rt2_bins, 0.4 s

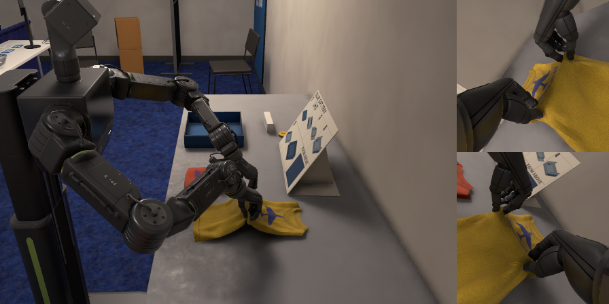R 550 -79 75, 0 -1 -100, 91 41 0, 1, tips 14 31 105, 18 44 106, 8 45 106, -11 38 102, -23 40 92. L 552 46 75, 0 0 -100, -90 44 0, 0, tips 15 -32 105, 19 -45 106, 7 -44 106, -10 -38 102, -23 -40 92. Base. Camera 441 -1067 808, 4 89 -46, 100 -4 1

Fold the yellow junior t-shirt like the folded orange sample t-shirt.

0 128 128 130 128 128 128 255 128 128 128 128 128 128 128 128 128 128 128 128 128 128 128 128 128 129 128 128 128 255 128 128 128 128 128 128 128 128 128 128 128 128 128 128 128 128 128 128
